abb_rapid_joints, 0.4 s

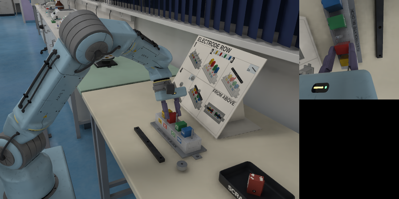R joints 42 35 63 106 -86 94 -76, 525 -74 72, 0 -45 -89, -100 0 0, 34. Torso joints 384. Base. Camera 153 -727 484, 38 82 -43, 91 -42 -1
MoveAbsJ [41.9,34.8,62.9,105.6,-85.6,94.4,-76.2], vmax, fine, tool0;
g_MoveTo 33.6;
Set_torso [384.0];
Set_base [0.0,0.0,0.0];

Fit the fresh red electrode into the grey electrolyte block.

MoveAbsJ [41.6,35.4,62.5,106.2,-86.1,93.6,-74.9], vmax, fine, tool0;
g_MoveTo 0.0;
Set_base [0.0,0.1,0.0];
